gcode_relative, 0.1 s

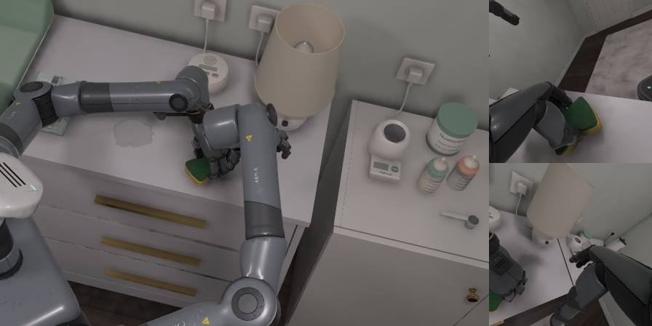R 605 35 207, 0 0 -100, 100 0 0, 96, tips 17 -13 122, 29 106 124, 6 107 125, -18 107 121. L 572 152 26, 0 0 -100, -10 100 0, 38, tips 17 -18 124, 26 -73 125, 6 -73 124, -15 -69 121. Camera 36 -552 1410, 37 40 -84, 83 -54 11

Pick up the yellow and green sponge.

T2 G91 G1 X-0.4 Y1.1 Z1.6 A0.0 B0.0 C0.0 S24.0
